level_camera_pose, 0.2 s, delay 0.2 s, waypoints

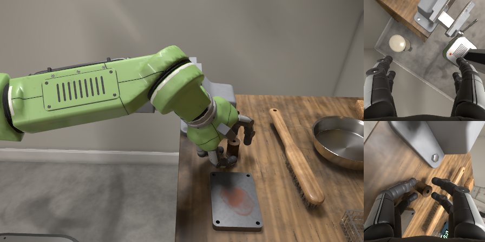R 107 400 471, 48 79 38, 61 -62 49, 30, tips 18 -23 146, 18 23 147, -18 23 147, -18 -23 147. L -37 160 824, 12 98 -17, -83 1 -55, 126, tips 18 74 147, 18 -74 147, -18 -74 147, -18 74 147. Camera 1330, 1 59 81, 100 -1 0
R527600368548579538561438549030t500500500i500500500m500500500r500500500 L491540456512598483417501445126t500500500i500500500m500500500r500500500

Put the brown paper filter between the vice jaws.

R527600368548579538561439550013t500508500i500490500m500490500r500509500
